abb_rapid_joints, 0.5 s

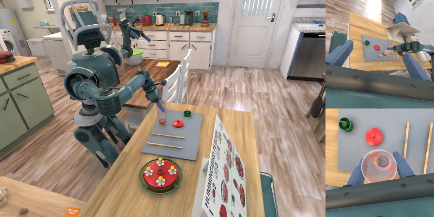R joints 98 49 -95 128 -111 80 75, 442 -151 154, 45 4 -89, 11 -99 1, 57. L joints 27 77 42 137 -64 80 43, 293 245 439, 71 -59 -38, -49 -80 34, 110. Torso joints 405. Base. Camera 542 -1076 718, -9 84 -53, 100 8 -4
T_ROB_R: MoveAbsJ [98.4,49.0,-95.2,127.5,-111.1,80.0,74.9], vmax, fine, tool0;
T_ROB_R: g_MoveTo 57.3;
T_ROB_L: MoveAbsJ [27.1,76.9,42.5,136.9,-63.9,79.6,43.0], vmax, fine, tool0;
T_ROB_L: g_MoveTo 110.0;
Set_torso [404.6];
Set_base [0.0,0.0,0.0];

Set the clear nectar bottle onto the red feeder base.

T_ROB_R: MoveAbsJ [99.9,69.3,-94.5,131.2,-110.6,82.9,72.4], vmax, fine, tool0;
T_ROB_R: g_MoveTo 47.4;
T_ROB_L: MoveAbsJ [27.0,76.4,42.6,137.1,-64.1,79.9,43.1], vmax, fine, tool0;
Set_torso [406.1];
